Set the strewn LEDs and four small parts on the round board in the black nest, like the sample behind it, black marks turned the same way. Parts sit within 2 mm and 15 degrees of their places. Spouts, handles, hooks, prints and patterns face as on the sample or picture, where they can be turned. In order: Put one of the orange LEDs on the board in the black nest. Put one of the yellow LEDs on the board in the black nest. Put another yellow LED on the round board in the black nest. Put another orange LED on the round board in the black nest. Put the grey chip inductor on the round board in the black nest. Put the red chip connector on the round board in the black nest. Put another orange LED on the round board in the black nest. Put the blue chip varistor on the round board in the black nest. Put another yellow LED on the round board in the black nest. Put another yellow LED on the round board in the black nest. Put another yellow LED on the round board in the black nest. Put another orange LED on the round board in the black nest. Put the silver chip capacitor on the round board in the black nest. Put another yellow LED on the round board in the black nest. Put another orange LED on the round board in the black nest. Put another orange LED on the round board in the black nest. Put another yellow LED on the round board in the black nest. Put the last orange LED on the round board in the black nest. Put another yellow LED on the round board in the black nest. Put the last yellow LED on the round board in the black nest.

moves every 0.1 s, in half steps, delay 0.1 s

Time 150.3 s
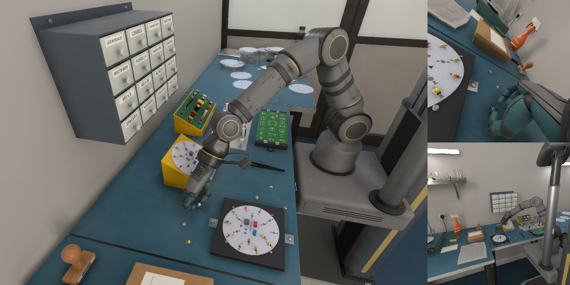C535 R491622351500600500429500429007t515525591i515553592m505536562e567536405

Rt500501500i501495500
Rt500502500i501495500
Rt500503500i501495500
Rt500503500i500495500
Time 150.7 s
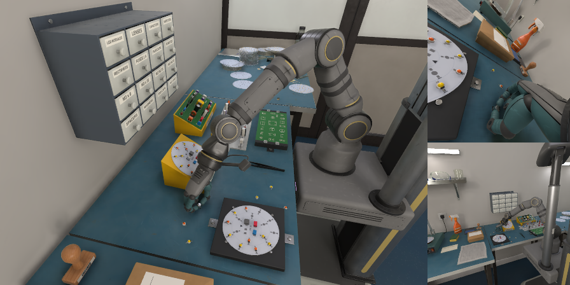C535 R491623351500600500430500429002t515527591i516548592m506536562e567536405

Rt500500499i500499499
Rt500501499i500498498m500500499
Rm500500498
Rt501504499i501496499m500500497
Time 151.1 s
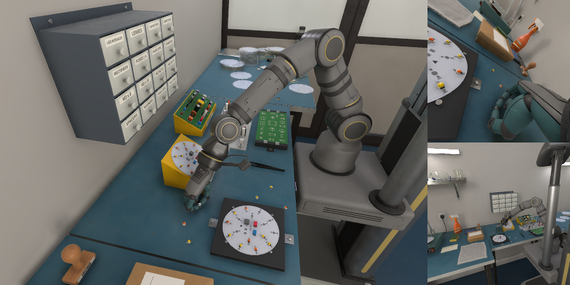C535 R491623351500600500430500429002t514527591i516546592m506536562e567536405

hold
R500492500m500500498
R500484500t500503499m500500498
R503478498500504500500i500497498
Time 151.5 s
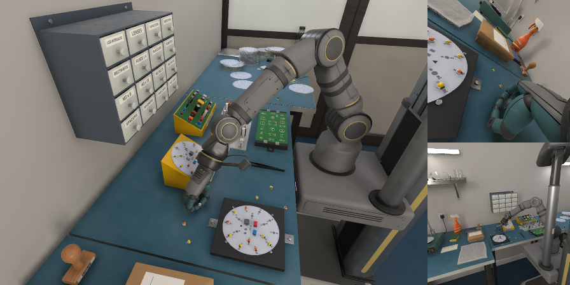C535 R491622351500600500430500429001t515527591i516546593m506536559e567536405

R508476497500512500500
R514478492500522500500
R517482490500532500500
R524484485500540500500
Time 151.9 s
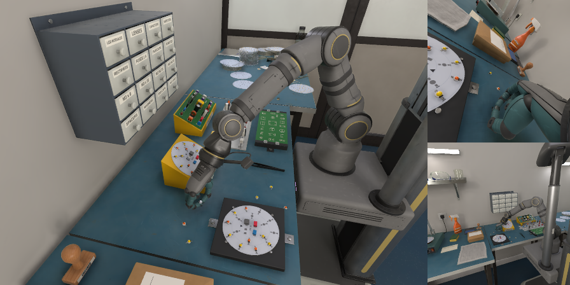C535 R493619350500600500425500434001t515527591i516546592m506536557e572534401

R527486482500544500500
R528486481500548500500
R528486481500548500500
R528486481500550500500
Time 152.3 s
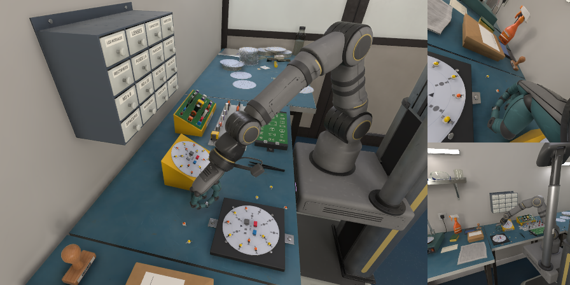C535 R497617347500600500411500455001t515527591i516546592m506536557e580531393

R529486478500550500500
R529488478498550501500
R527488480498550501500
R527490480498548501500
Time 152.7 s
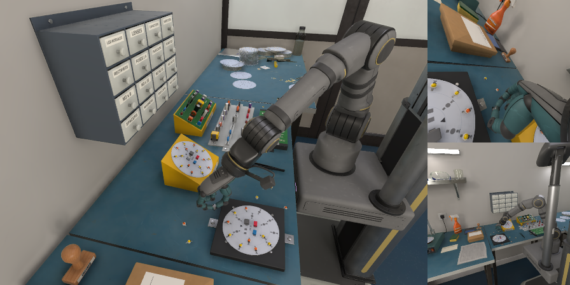C535 R502615343500600500402500482001t515527591i516546592m506536557e587531386

R528492481500548500500
R530494480500550500500
R530494480500550500500
R528494481500550500500
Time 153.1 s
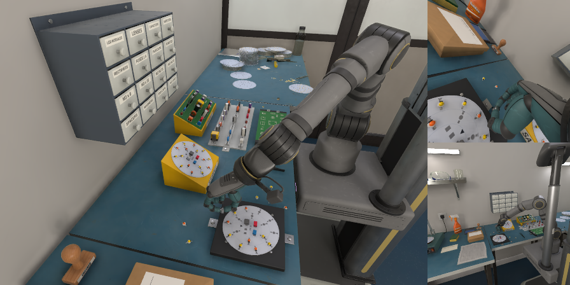C535 R507613339500600500401500510001t515527591i516546592m506536557e590532381

R527496480500548500500
R527496480500548500500
R529498478500548500500
R528498481500548500500
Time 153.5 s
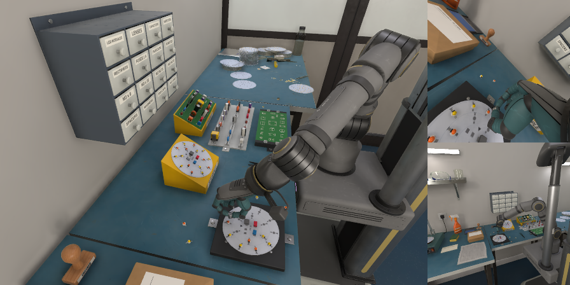C535 R512613336500600500407500538001t515527591i516546592m506536557e591535375

R528500481500548500500
R528500481499548498500
R528500481499548498500
R525502486499542498500
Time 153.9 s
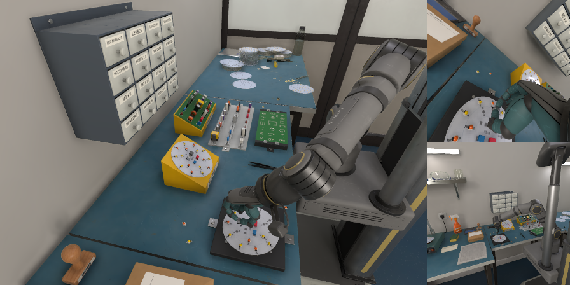C535 R517613332500600500422500562001t515527591i516546592m506536557e591539369

R518506491500534500500
R510508500500522500500
R505512506500512500500
R502510509
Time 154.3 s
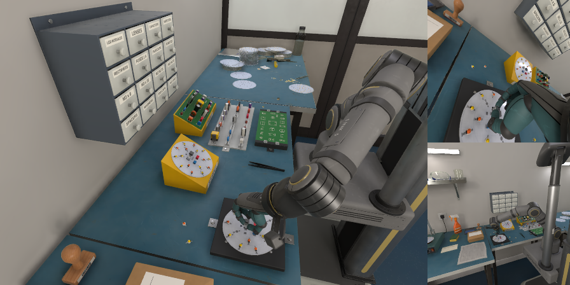C535 R520614331500600500435500576001t515527591i516546592m506536557e591541366

R502508509
hold
hold
hold
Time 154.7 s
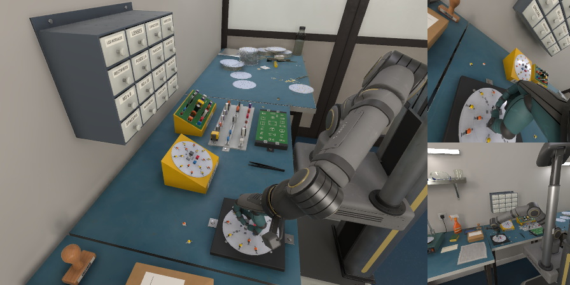C535 R520615332500600500436500577001t515527591i516546592m506536557e591541366

R497508502500496500500
R498518504500494500500
R498522504
R500520503
R498512501500498500500
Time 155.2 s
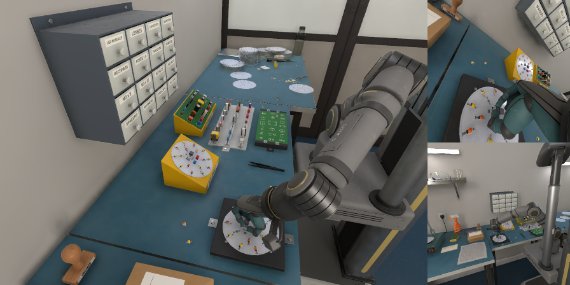C535 R520618332500600500434500575001t515527591i516546592m506536557e591542366

hold
R500500503
hold
hold
hold
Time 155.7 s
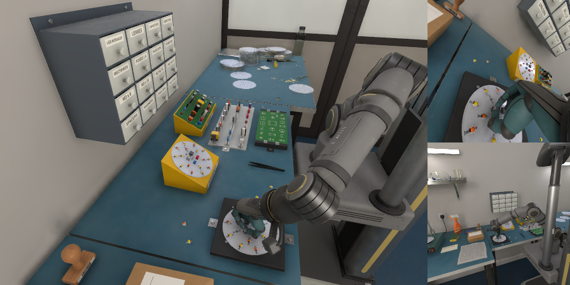C535 R520619332500600500433500574001t515527591i516546592m506536557e591542366

hold
Rt500501499i500498499
Rt500499500i500499500
Ri500501500
Rt500499500i500502500
Rt500498500i500503500
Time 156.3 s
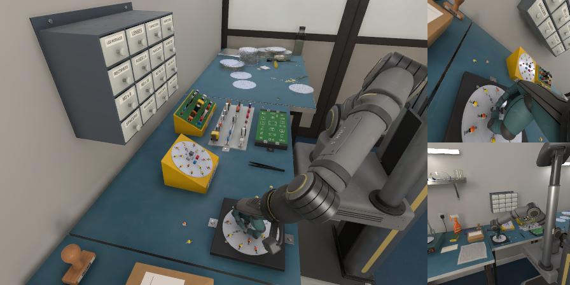C535 R520619332500600500433500574003t514526591i515547593m506536557e591542366

Rt500497500i500503500
Rt500493500i499509499m500500502
Rt500496500m500500503
Rt500499500m500500504
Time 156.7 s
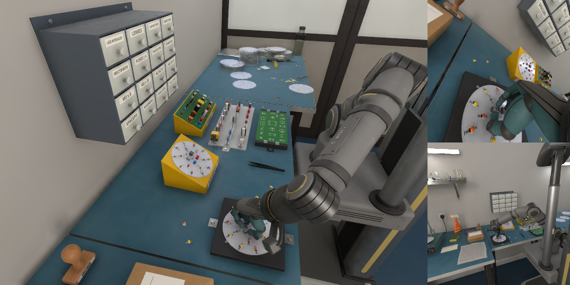C535 R520619332500600500433500574010t514521591i515553592m506536558e591542366

hold
R498494501
R498484501
R502476509500498500500m500500501
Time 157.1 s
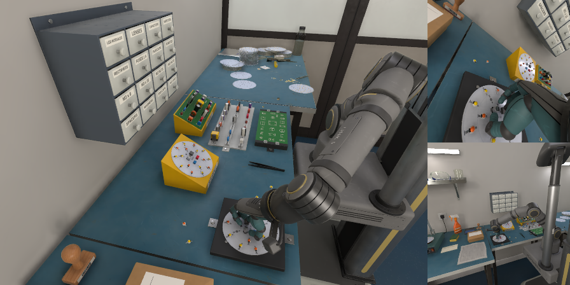C535 R520619332500600500433500574012t514522591i514557591m506536562e591542366

R508474521500492500500
R518478541500484500500
R528486564500476500500
R538496587500468500500
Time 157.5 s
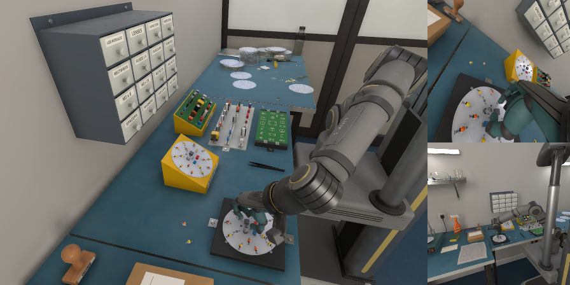C535 R521615336500600500429500571012t514522591i514557591m506536562e594536372

R547508605500460500500
R547516605499460498500
R540522593500464497500
R527524570502474499500
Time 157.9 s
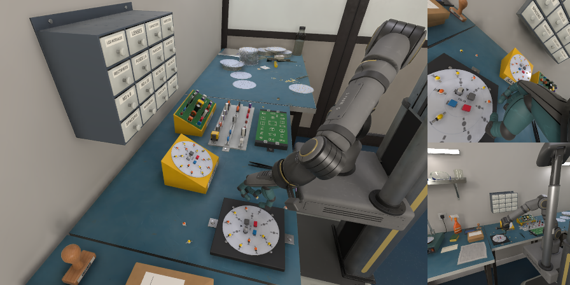C535 R529616352499600499416500554012t514522591i514557591m506536562e598527392

R514522545
R503518528500494500500
hold
R496506508
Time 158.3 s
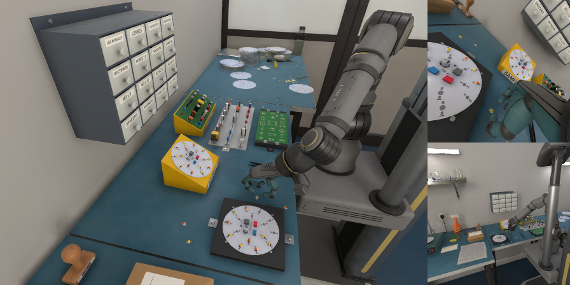C535 R531620359500600500411500546012t514522591i514557591m506536562e598526397

hold
hold
hold
R496506498t500503500i500497500
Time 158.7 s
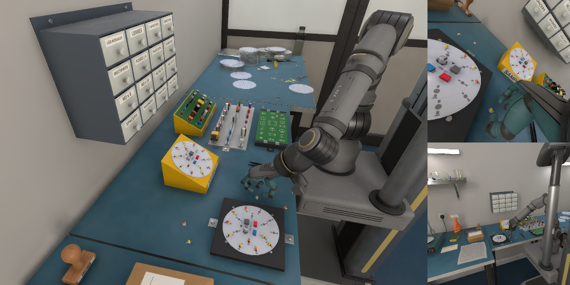C535 R531620360500600500411500546012t514522591i514557591m506536562e598526397

R493514498t500505500i500495500
R493518498
R497516500i500495500
Rt500502500i500495500
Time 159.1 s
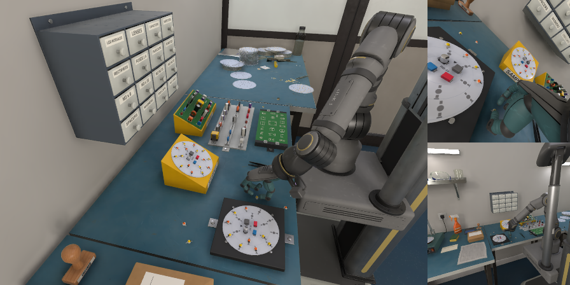C535 R530623359500600500411500546005t514526591i515552592m506536562e598527394

Ri501495500
R498500501t500502500i501495500
Rt500502500i501495500
Rt500504500i500495500
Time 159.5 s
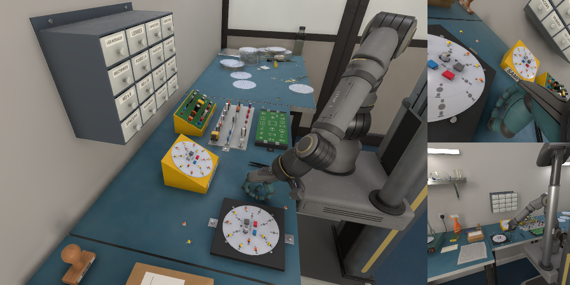C535 R530623359500600500411500546000t515528591i516546592m506536562e598527393

Rt500504500
Rt500501499i500499499
Rt501502498i501498498m500500498
hold
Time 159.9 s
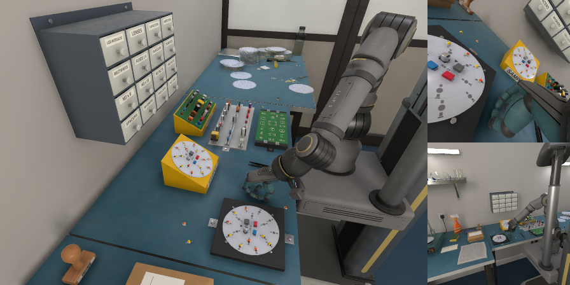C535 R530623359500600500411500546000t514529591i516545592m506536562e598527393

Rt500503498i500496498m500500497
R500490503t500503499i500497499
R500480500m500500498
R499474496500504500500
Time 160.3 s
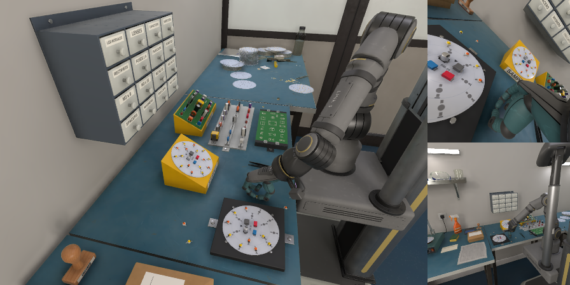C535 R530622359500600500411500546000t515529591i516545592m506536559e598527394

R499474488500510500500
R499478478500518500500
R498482471500526500500
R498484461500534500500
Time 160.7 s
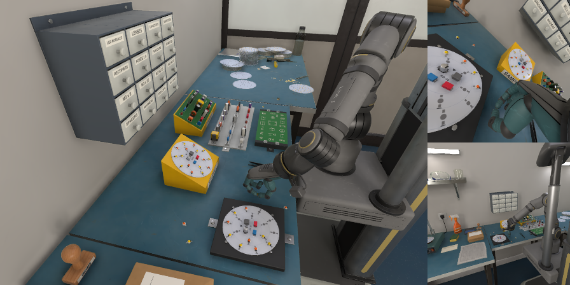C535 R530618356500600500415500553000t515529591i516545592m506536559e598527393

R499484456500538500500e502520433
R498484451500540500500
R499486453500540500500
R498490461500536500500
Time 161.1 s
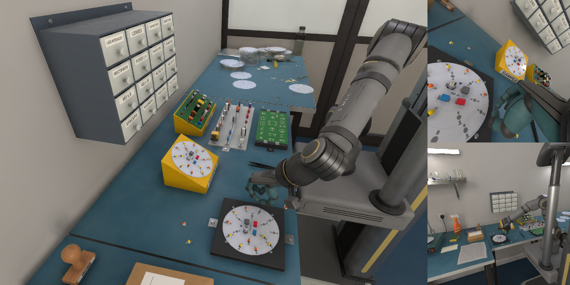C535 R530616348500600500430500571000t515529591i516545592m506536559e598531382

R498496471500530500500
R499502488500518500500
R498508501500510500500
hold
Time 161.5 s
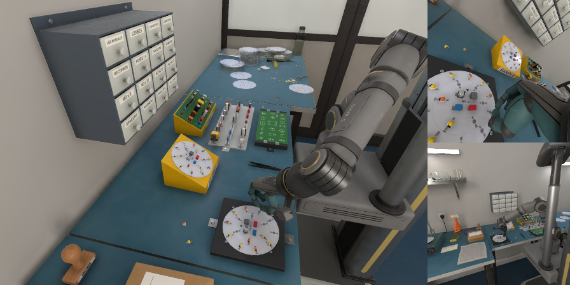C535 R530616345500600500440500580000t515529591i516545592m506536559e597533376

R498506507t500502499
hold
hold
hold
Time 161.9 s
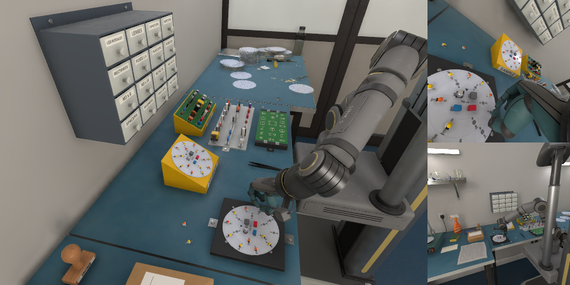C535 R530617345500600500440500580000t515528591i516544592m506536559e597534376

hold
R498506501499486498500
R497512500499474498500
R497516500500472500500
R497514500
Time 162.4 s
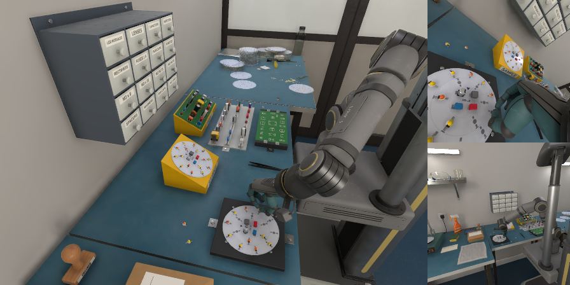C535 R529618345500600500434500575000t515528591i516544592m506536559e597533377

hold
hold
hold
hold
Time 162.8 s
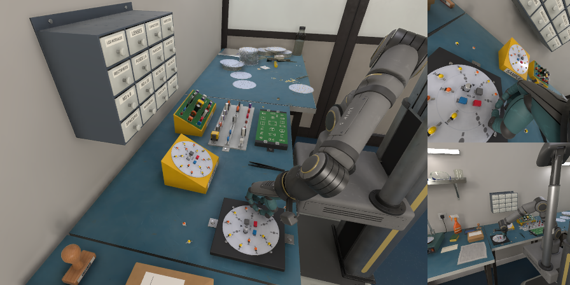C535 R529619345500600500430500572000t515528591i516544592m506536559e597533377

Rt500501499i500499499
Rt501500500i500499500
Rt500499500i500501500
Rt500498500i500502500
Rt500497500i500503500
Rt500493500i499510500m500500502
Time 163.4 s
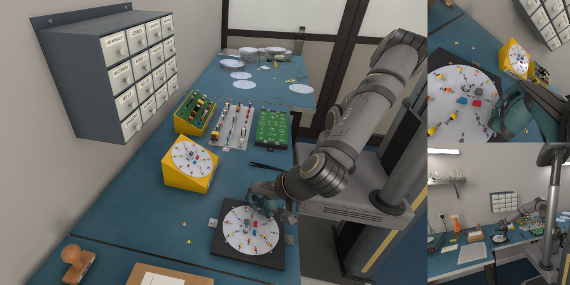C535 R529619345500600500430500572001t515527591i516545592m506536559e597533377

Rt499493500i498511500m500500503
Rt500496499i499509499
hold
Rt500501500m500500501
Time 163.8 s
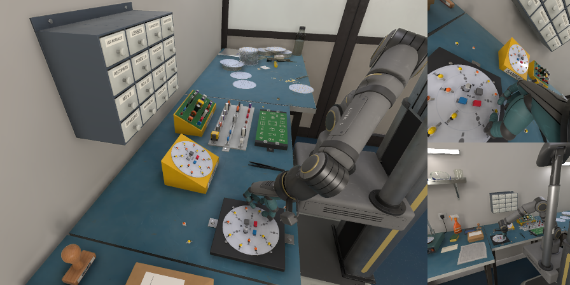C535 R529619345500600500430500572012t514521590i514556592m506536561e597533377

R500496503
R500488503
R505482504499502498500
R514478505499508498500
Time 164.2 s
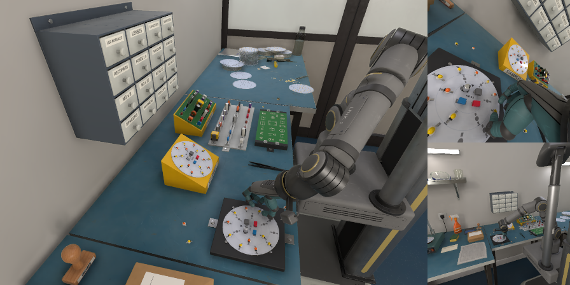C535 R529618345500600500430500572012t514522591i515557591m506536562e597533378

R528482507500514500500
R544488512500524500500
R562498516500530500500
R574504519500538500500
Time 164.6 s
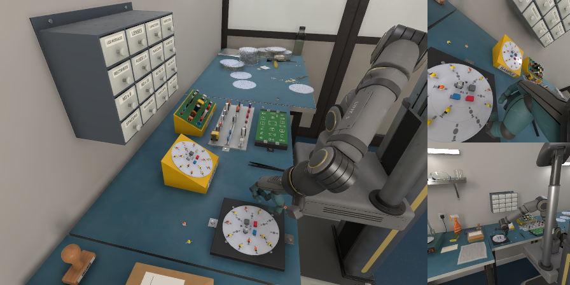C535 R536616346500600500439500579012t514522591i515557591m506536562e599531380

R574510519500538500500
R564514519500534500500
R547516519500524500500
R529516518
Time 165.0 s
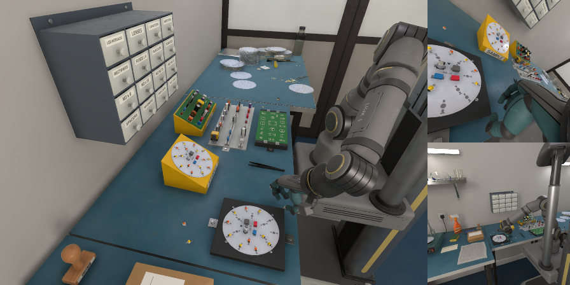C535 R547618349499600500456500590012t514522591i515557591m506536562e601530382

R514514515500506497500
R504510509
R500506507
R501502504500500500500
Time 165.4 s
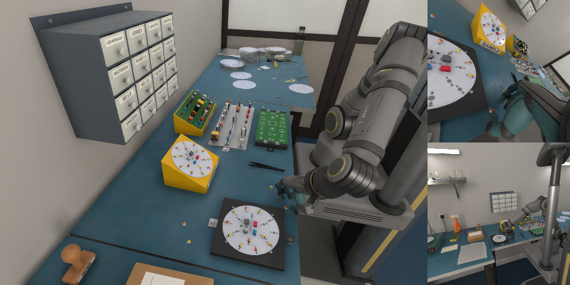C535 R549620351500600500458500591012t514522591i515557591m506536562e601530382

hold
hold
hold
R496506501t500503500i500498500
R491514502t500505500i500495501
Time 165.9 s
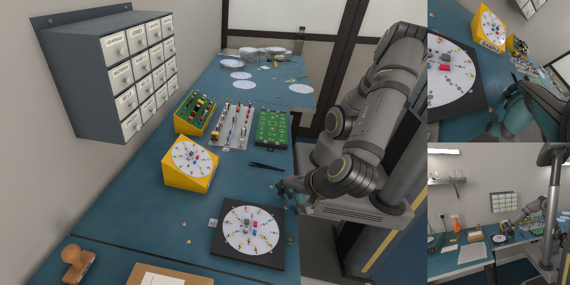C535 R549620351500600500458500591012t514522591i515557591m506536562e601530382

R491518502
R496516501i500495500
Ri501494500
Rt500501500i501494500
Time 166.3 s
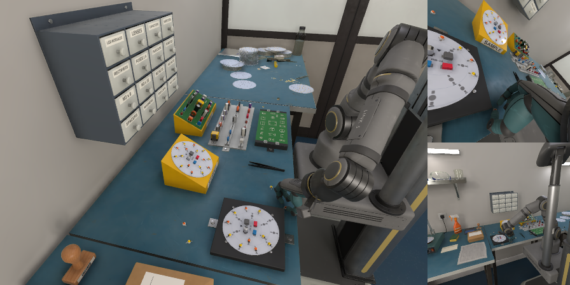C535 R548623351500600500458500591004t514527591i515552592m506536562e601531380

Rt500502500i501495500
Rt500502500i500495500
Rt500503499i500495499
Rt500504499
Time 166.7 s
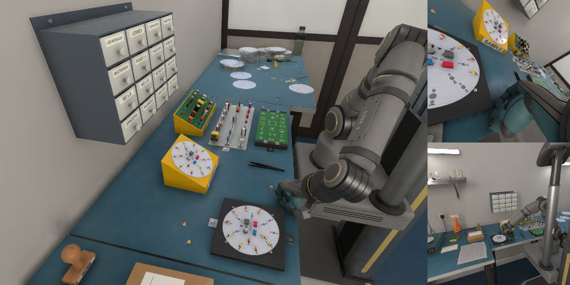C535 R548623351500600500458500591000t515529591i516545592m506536562e601531380

Rt500500499i500499499
Rt501502499i501498499m500500499
Rm500500498
R500498503i500497499
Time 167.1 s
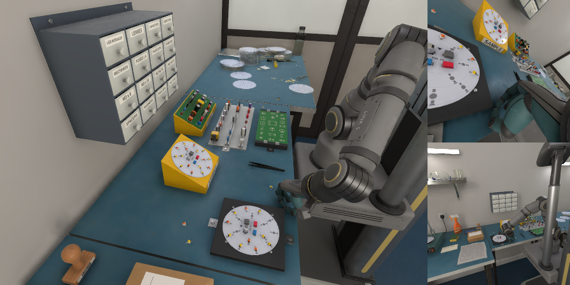C535 R548623351500600500458500591000t515529591i516545592m506536561e601531380

R500490503t500502499m500500498
R497480502
R494470499
R490464493500496500500i500498499
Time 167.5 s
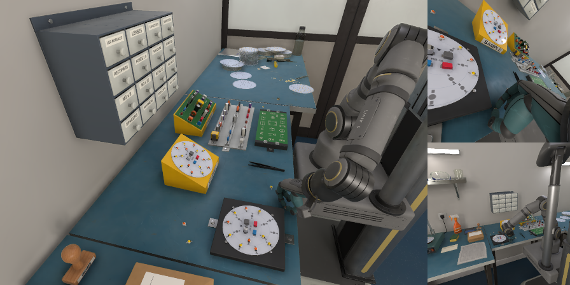C535 R548621351500600500458500591000t515528591i516544592m506536559e600530381

R472464476500488500500
R454470459500480500500
R435478441500474500500
R429484433500470500500
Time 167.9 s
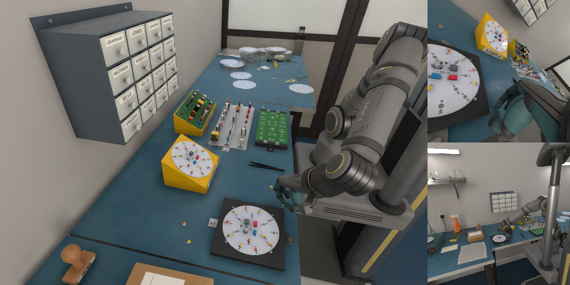C535 R543616347500600500452500588000t515528591i516544592m506536559e599532379

R431492439500472500500
R442500453498476501500
R462508476498484501500
R480512493
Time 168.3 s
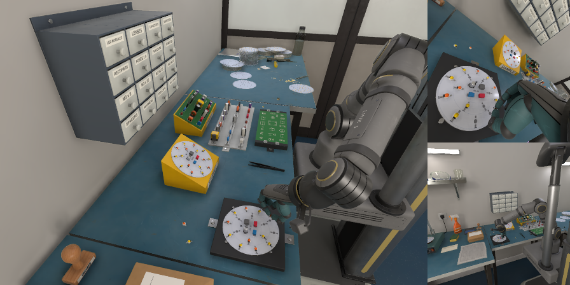C535 R532615337500600500439500579000t515528591i516544592m506536559e596536372

R492510503
R496506505
hold
R498500504
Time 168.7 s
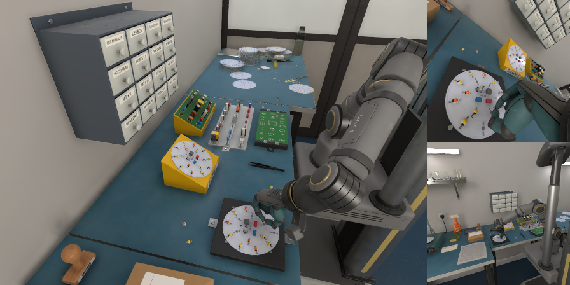C535 R531617336500600500437500578000t515528591i516544592m506536559e596536372

hold
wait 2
R500506503500490500500
R498512501500482500500
R498516501500482500500
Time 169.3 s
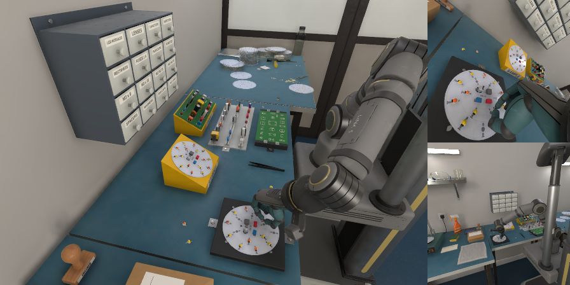C535 R531618337500600500434500575000t515528591i516544592m506536559e596536372

R498512501
R500508503
hold
hold
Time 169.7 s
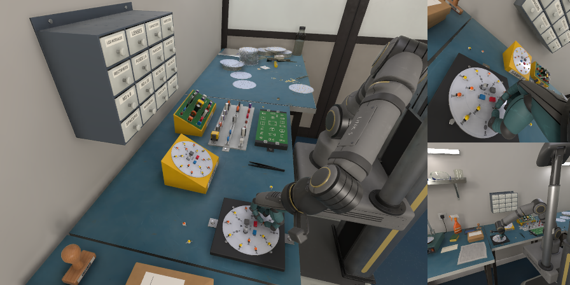C535 R531619337500600500430500572000t515528591i516544592m506536559e596536372

hold
Rt500502499i500499499
Rt500501500
Rt500499500i500501500
Rt500498500
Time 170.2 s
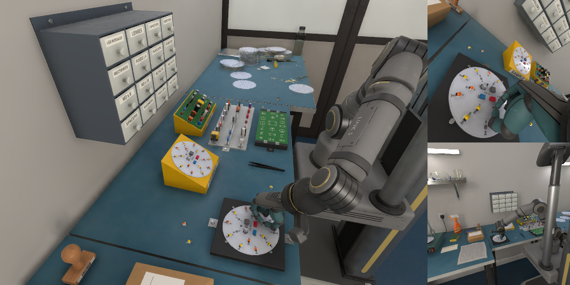C535 R531619337500600500430500572000t515528591i516544592m506536559e596536372

Rt500497500i500503500
Rt500493501i499510500m500500501
Rt499492501i498512500m500500502
Rt500496500m499500503
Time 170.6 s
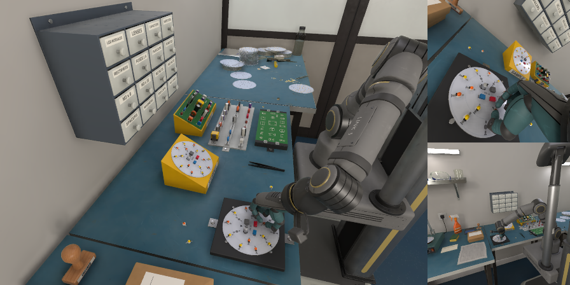C535 R531619337500600500430500572007t514524591i515550592m506536560e596536372

Rt500500499
hold
R498498501
R498492501
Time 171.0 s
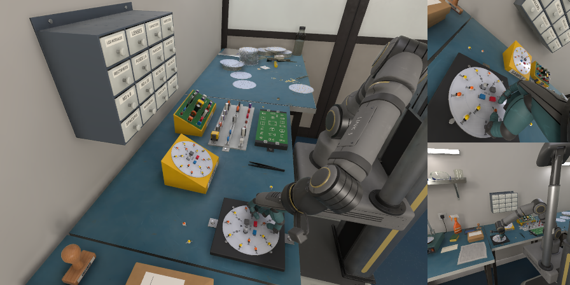C535 R531619337500600500430500572012t514522591i514557592m505536562e596536372

R498484504
R496482521
R488482541
R480482570
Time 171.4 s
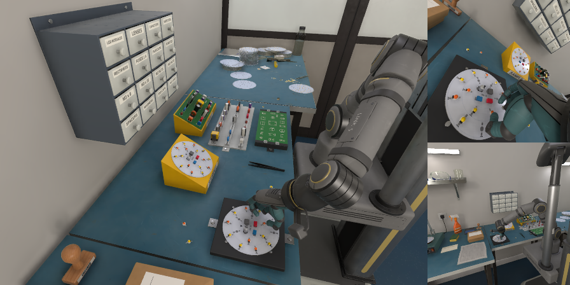C535 R530617339500600500431500572012t514522591i514557592m505536562e597534375

R473480593
R468476617499498498500
R463474630
R462472639
